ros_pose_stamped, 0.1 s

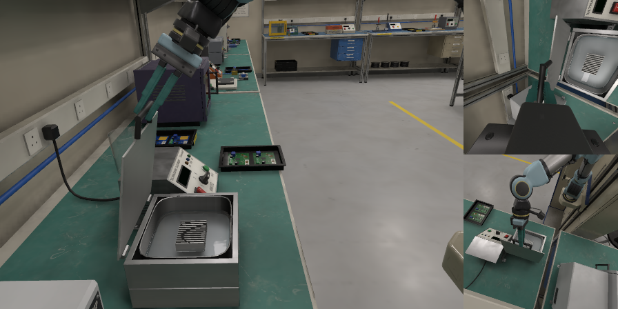R 742 -352 1219, 57 17 -80, -81 0 -58, 12. Camera 566 254 1395, 3 -91 -40, -100 -1 -3
pose: {position: {x: 0.7423, y: -0.3520, z: 1.2194}, orientation: {x: -0.690, y: 0.652, z: -0.158, w: 0.272}}
gripper: {position: 0.0117}

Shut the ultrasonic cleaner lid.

pose: {position: {x: 0.6937, y: -0.3517, z: 1.2035}, orientation: {x: -0.693, y: 0.652, z: -0.154, w: 0.266}}
gripper: {position: 0.0002}
